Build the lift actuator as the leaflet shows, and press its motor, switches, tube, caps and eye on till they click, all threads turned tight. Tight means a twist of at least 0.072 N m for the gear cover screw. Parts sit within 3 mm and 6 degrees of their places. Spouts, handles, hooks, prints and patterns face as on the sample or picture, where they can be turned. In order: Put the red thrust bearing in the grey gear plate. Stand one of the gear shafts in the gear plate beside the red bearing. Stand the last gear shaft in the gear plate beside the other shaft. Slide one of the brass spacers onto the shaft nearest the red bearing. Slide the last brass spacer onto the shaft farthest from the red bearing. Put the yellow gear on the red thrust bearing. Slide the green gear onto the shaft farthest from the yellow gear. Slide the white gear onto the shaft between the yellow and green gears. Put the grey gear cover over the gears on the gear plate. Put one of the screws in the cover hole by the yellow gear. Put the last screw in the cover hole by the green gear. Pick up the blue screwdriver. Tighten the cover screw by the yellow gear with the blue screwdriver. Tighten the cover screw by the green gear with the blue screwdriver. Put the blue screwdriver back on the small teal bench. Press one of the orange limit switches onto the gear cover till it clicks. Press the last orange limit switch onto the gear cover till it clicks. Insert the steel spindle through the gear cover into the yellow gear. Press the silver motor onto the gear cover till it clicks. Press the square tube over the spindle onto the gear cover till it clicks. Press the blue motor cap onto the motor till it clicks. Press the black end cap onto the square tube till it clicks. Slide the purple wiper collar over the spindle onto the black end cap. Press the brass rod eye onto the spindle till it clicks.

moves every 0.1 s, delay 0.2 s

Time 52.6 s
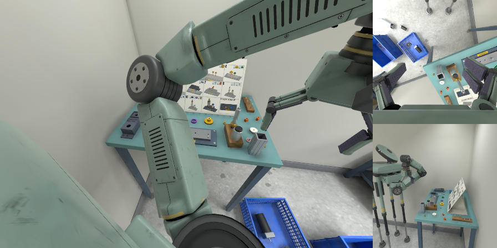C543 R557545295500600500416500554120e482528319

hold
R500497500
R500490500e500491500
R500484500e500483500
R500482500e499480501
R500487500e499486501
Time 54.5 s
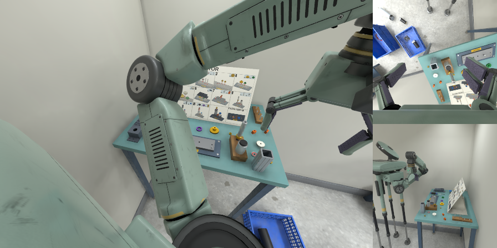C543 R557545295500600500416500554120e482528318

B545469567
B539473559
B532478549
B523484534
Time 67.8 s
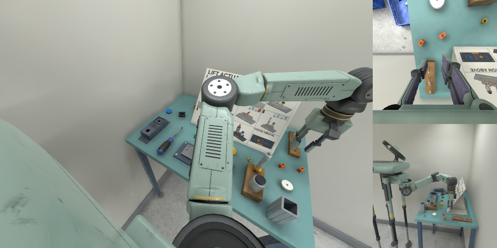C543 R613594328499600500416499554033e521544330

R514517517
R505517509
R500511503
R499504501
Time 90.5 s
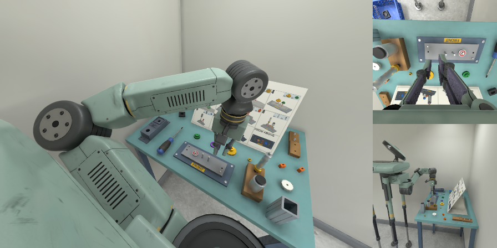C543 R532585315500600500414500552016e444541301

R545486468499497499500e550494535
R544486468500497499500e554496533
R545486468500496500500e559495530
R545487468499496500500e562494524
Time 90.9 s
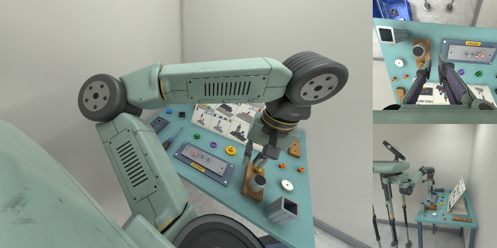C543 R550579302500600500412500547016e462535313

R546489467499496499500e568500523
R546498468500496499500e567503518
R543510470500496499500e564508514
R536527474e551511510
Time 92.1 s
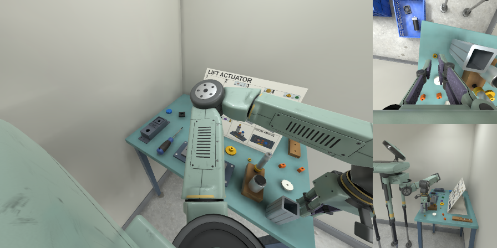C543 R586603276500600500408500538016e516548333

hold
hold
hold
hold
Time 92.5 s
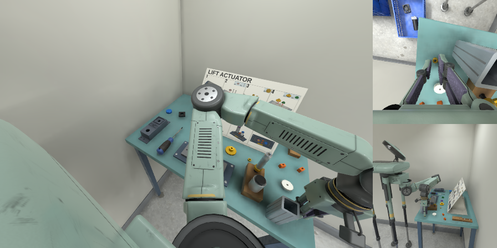C543 R586610276500600500408501538016e516551333

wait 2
R499505500500500500512
R499509499
R499511499
R500509500
R500505500
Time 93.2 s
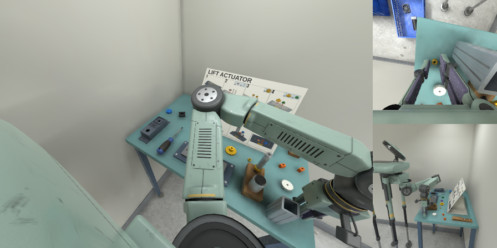C543 R585612276500600500408500538027e516552334

R500502500
hold
hold
R500500500500500500472
R501500500
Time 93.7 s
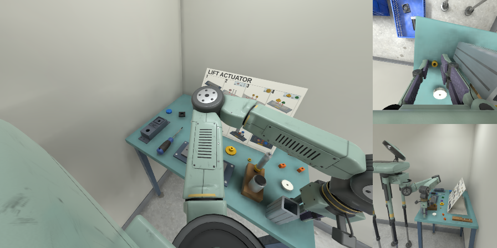C543 R585614276500600500408501538028e516553334

hold
hold
hold
hold
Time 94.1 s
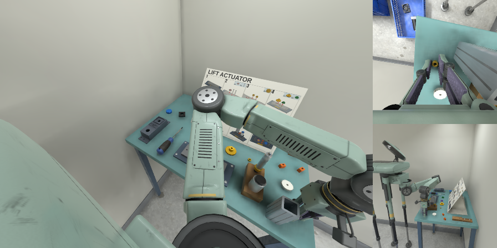C543 R586614276500600500408501538013e516553334

hold
hold
hold
hold
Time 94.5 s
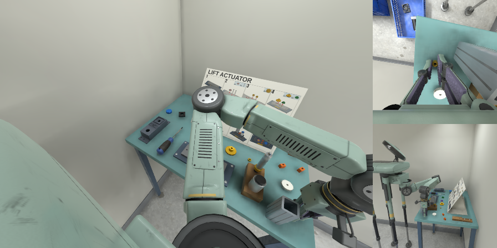C543 R586614276500600500408501538011e516553334

R500487500
R500473500
R500458500
R498450501500500501500
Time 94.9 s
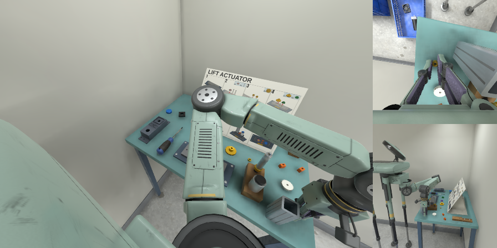C543 R586611276501600500408501538011e516552334

R493447505
R485448511500498501500
R472457519500486500500
R462470526500474500500
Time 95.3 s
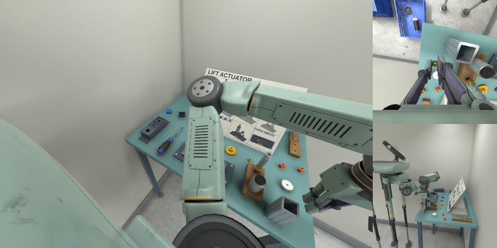C543 R584590277500600500408500538011e513544331

R456483531500470501500
R453493533500470501500
R452499533500472501500
R451500533500472501500e436509480
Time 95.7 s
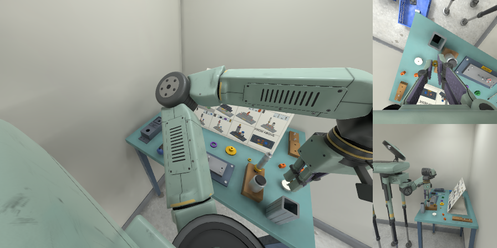C543 R568579288501600500400501505011e493541329

R451500533500472501500e439509475
R452500533500472501500e440501465
R452501533501472501500e443496457
R451500534501472501500e450500458
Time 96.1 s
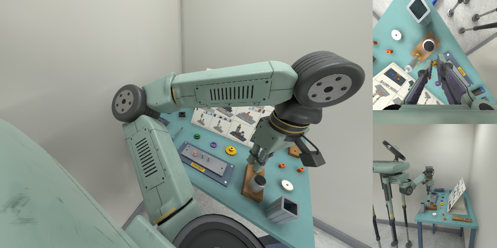C543 R548579302501600500406501466011e467545321

R453500533500473501500e456497456
R454503533500473501500e462493454
R456513530501474501500e469500460
R464525524501479500500e477513474
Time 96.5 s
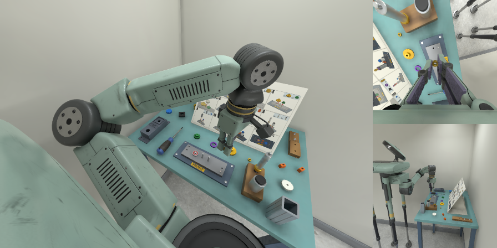C543 R528579316500600500427500432011e445545304

R478535516501488500500e484518486
R491538507
R498534502
R500525500500500500500
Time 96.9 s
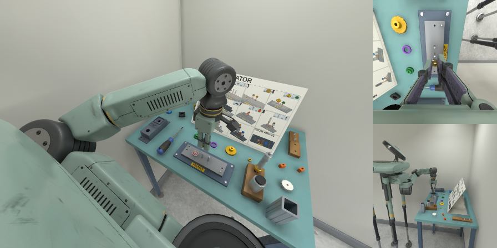C543 R516590325500600500446500416011e435548292

R501513500
R501505499
hold
R500500500
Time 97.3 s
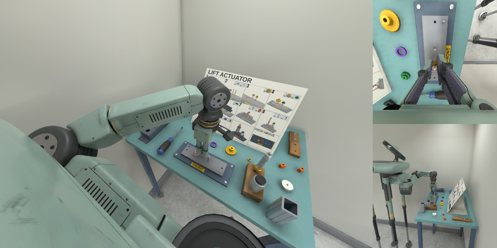C543 R516598325500600500446500416011e433553292

hold
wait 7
R500502501
R500504502
R500505501
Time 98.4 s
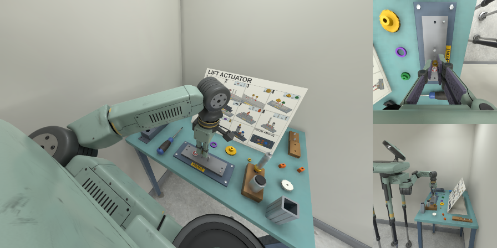C543 R516599325500600500446500416011e433554292

R500505500
R500506500
R500506500
R500506500
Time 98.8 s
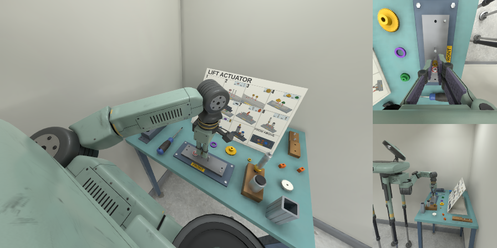C543 R516601325500600500446500416011e433555292

R500505500
R500505500
R500505500
R500506500
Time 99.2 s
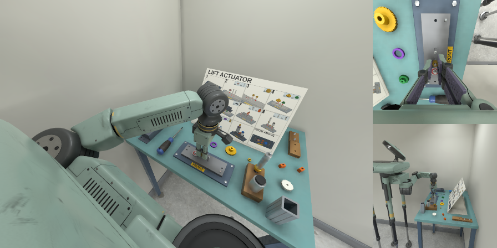C543 R516603325500600500446500416011e432556292

R500506500
R500506500
R500505500
R500505500
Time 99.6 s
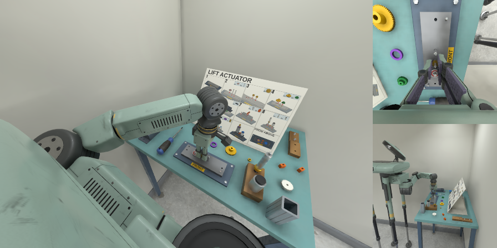C543 R516606325500600500446500416011e432557292

R500506500
R500506500
R500504500
hold
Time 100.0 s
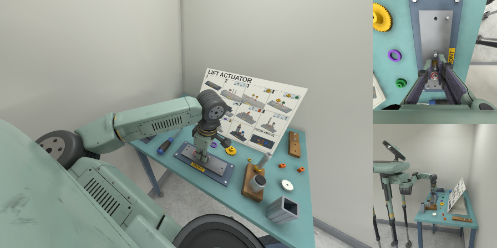C543 R516608325500600500446500416011e432558293

hold
R500501500500500500510
R500500500
hold
hold
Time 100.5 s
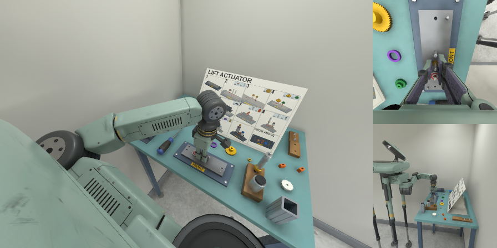C543 R516608325500600500446500416012e432558293

hold
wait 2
R500488500
R501475500
R508464500
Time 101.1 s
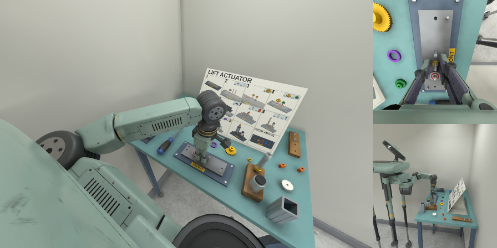C543 R516608325500600500446500416021e432558293

R518462500
R534474501
R548490501
R554503500
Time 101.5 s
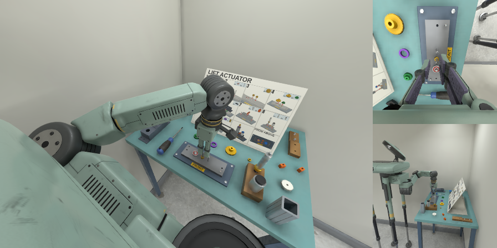C543 R519595325500600501446501416021e435551295

R555507500e543482534
R555507501e546494537
R556508501e549506540
R555511501e550508536
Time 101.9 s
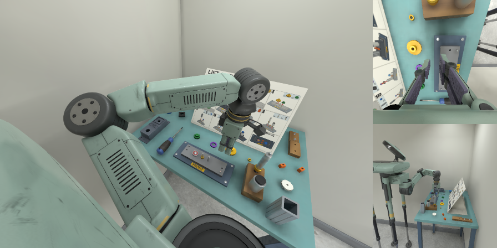C543 R540594325500600500446500416021e452543309

R550515500
R536522500
R520529501
R508529501
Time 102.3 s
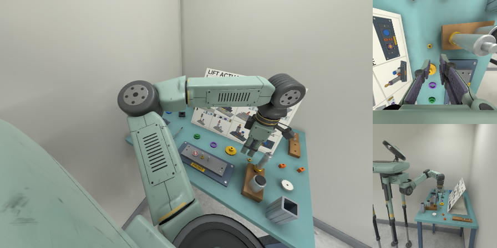C543 R562598325499600500446500416021e472544323

R502524500
R500513499
hold
hold
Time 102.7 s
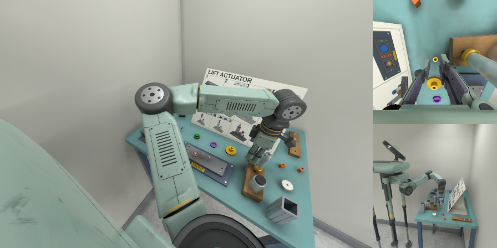C543 R568609325500600500446500416021e477548327

hold
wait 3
R500505500499500500507
R501509500
R501511499
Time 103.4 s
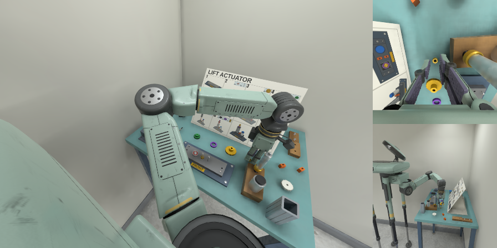C543 R568610325500600500446500416021e477548327

R500509499
R500505500
hold
hold
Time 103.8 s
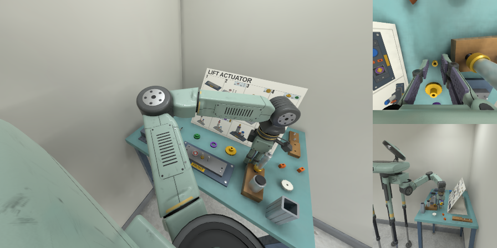C543 R568614325500600500446500416028e477550328

hold
R500500500500500500472
hold
hold
hold
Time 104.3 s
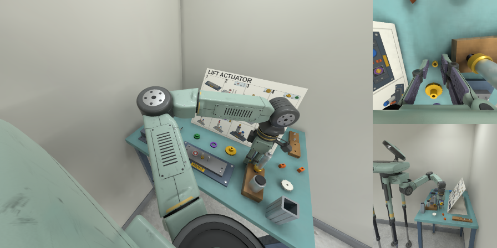C543 R568614325500600500446500416027e477550328

hold
hold
hold
hold
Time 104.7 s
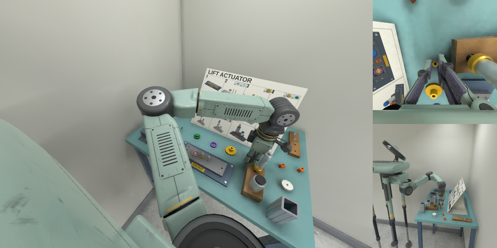C543 R568614325500600500446500416012e477550328

hold
hold
R500489499
R499476499
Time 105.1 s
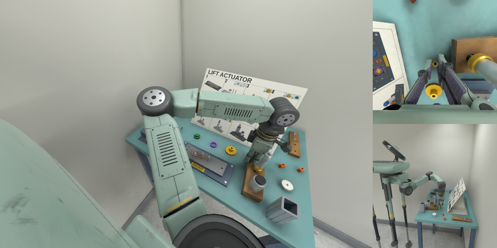C543 R568614325500600500446500416011e477550328

R493463500
R484460499
R469468498
R455481496
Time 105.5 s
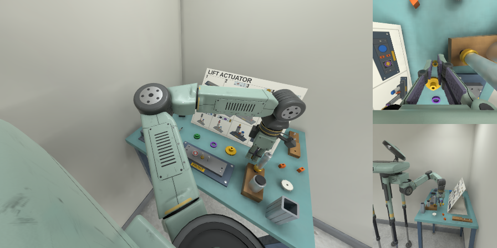C543 R567605325500600500446500416011e476547326

R446492496
R445497496
R444499495
R446499495
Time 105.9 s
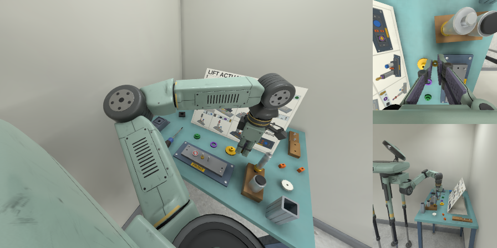C543 R551596324501600500446501416011e461546317

R453500496
R461501497
R474507498e481501475
R486512499e489490480
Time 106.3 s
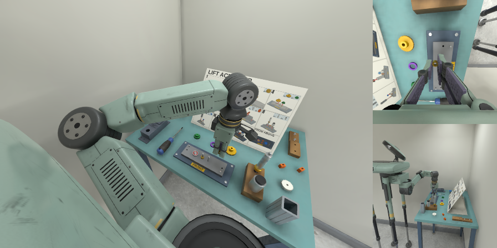C543 R529595322501600500446500416011e442552304

R495510500e496490489
R499504500
hold
hold
